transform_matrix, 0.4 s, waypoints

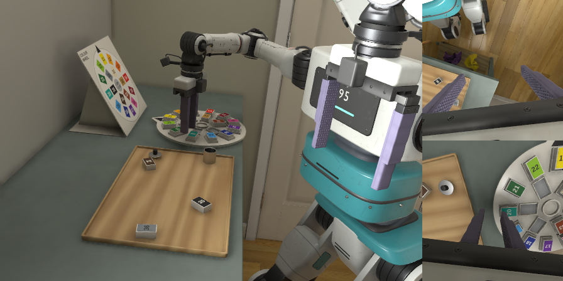R 324 -429 70, 0 0 -100, -76 -65 0, 37. L 319 222 285, 0 0 -100, 0 100 0, 128. Base. Camera 760 633 551, -40 -82 -41, -91 40 8
right matrix: 0.653 -0.757 -0.003 0.324 -0.757 -0.653 -0.004 -0.429 0.002 0.005 -1.000 0.070; gripper: 0.037
left matrix: -1.000 -0.001 0.001 0.319 -0.001 1.000 -0.002 0.222 -0.001 -0.002 -1.000 0.285; gripper: 0.128
base: 0.000 0.000 0.000

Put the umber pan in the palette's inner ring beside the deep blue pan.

right matrix: 0.292 -0.956 0.002 0.409 -0.956 -0.292 -0.003 -0.370 0.003 -0.001 -1.000 0.070
left matrix: -1.000 -0.001 0.000 0.320 -0.001 1.000 -0.002 0.222 0.000 -0.002 -1.000 0.285
